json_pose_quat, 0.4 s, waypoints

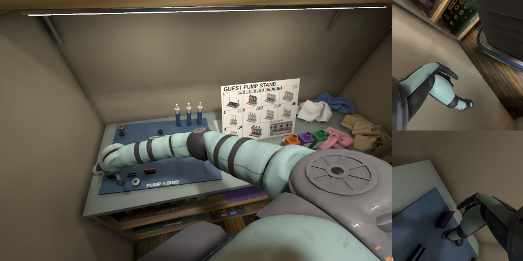R 525 98 875, 31 -14 -94, 40 92 0, 42, tips 13 2 104, 13 76 106, 5 37 62. L 24 326 611, -48 23 -85, -86 5 50, 39, tips 13 -4 104, 12 -75 105, 6 -36 62. Base. Head -31 46. Camera 76 -41 1482, 57 -36 -74, -52 -85 2
{"right": {"position": [0.525, 0.098, 0.875], "rotation": [0.170, 0.199, 0.965, -0.036], "gripper": 0.042, "thumb": [0.013, 0.002, 0.104], "index": [0.013, 0.076, 0.106], "middle": [0.005, 0.037, 0.062]}, "left": {"position": [0.024, 0.326, 0.611], "rotation": [0.106, 0.641, -0.716, -0.256], "gripper": 0.039, "thumb": [0.013, -0.004, 0.104], "index": [0.012, -0.075, 0.105], "middle": [0.006, -0.036, 0.062]}, "base": [0.000, 0.000, 0.000], "head": [-0.548, 0.803]}

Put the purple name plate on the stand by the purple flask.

{"right": {"position": [0.525, 0.098, 0.862], "rotation": [0.171, 0.199, 0.964, -0.035], "index": [0.013, 0.077, 0.106]}, "left": {"rotation": [0.104, 0.646, -0.713, -0.250]}, "base": [0.000, 0.000, 0.001]}
